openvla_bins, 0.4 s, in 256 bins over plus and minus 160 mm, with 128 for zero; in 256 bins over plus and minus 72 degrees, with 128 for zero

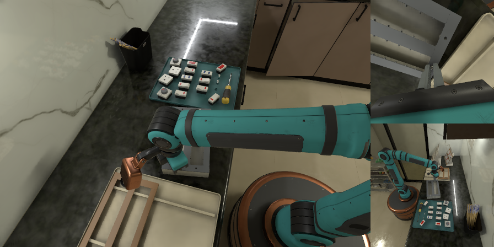R -36 138 671, 3 57 82, 50 70 -51, 8. Base. Camera 692, -3 -57 -82

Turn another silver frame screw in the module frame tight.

128 127 128 130 175 196 0 128 128 128
